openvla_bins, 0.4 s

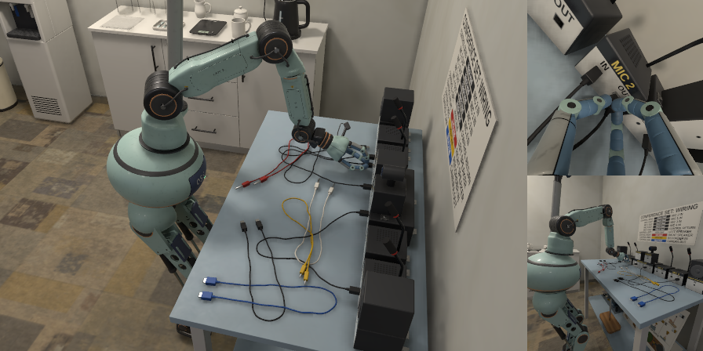R 361 -47 1625, 89 45 11, -2 29 -96, 5, tips 0 -14 145, 3 1 141, -10 9 145. Base. Camera 1027, 0 -78 -62

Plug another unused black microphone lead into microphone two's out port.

131 129 128 128 128 128 33 128 128 128 128 128 128 128 128 128 128 128 128
